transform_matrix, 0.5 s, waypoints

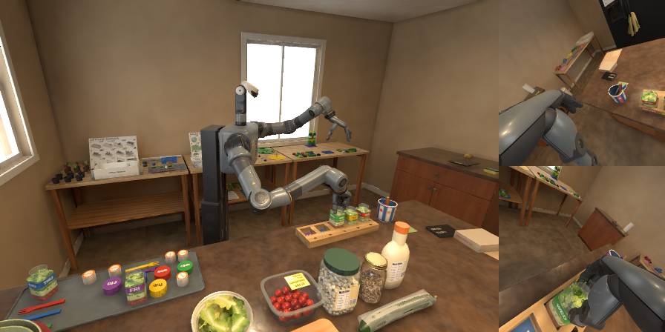R 585 -172 125, 0 0 -100, 57 82 0, 41, tips 17 15 124, 26 73 124, 6 73 125, -13 42 56. L 600 171 409, 0 0 -100, -100 0 0, 96, tips 17 13 122, 29 -106 123, 6 -107 125, -18 -107 121. Base. Camera 345 -1300 701, -18 93 -32, 98 19 1
right matrix: -0.821 0.571 0.002 0.585 0.571 0.821 0.000 -0.172 -0.001 0.001 -1.000 0.125; gripper: 0.041; thumb: 0.017 0.015 0.124; index: 0.026 0.073 0.124; middle: 0.006 0.073 0.125; ring: -0.013 0.042 0.056
left matrix: 0.000 -1.000 -0.001 0.600 -1.000 0.000 0.000 0.171 0.000 0.001 -1.000 0.409; gripper: 0.096; thumb: 0.017 0.013 0.122; index: 0.029 -0.106 0.123; middle: 0.006 -0.107 0.125; ring: -0.018 -0.107 0.121
base: 0.000 0.000 0.000

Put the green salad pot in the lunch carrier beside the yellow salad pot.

right matrix: -0.821 0.571 0.002 0.585 0.571 0.821 -0.001 -0.173 -0.002 0.000 -1.000 0.109; gripper: 0.026; thumb: 0.018 0.032 0.121; index: 0.026 0.065 0.123; middle: 0.006 0.064 0.122; ring: -0.013 0.043 0.056
left matrix: 0.000 -1.000 0.000 0.600 -1.000 0.000 0.000 0.172 0.000 0.000 -1.000 0.409
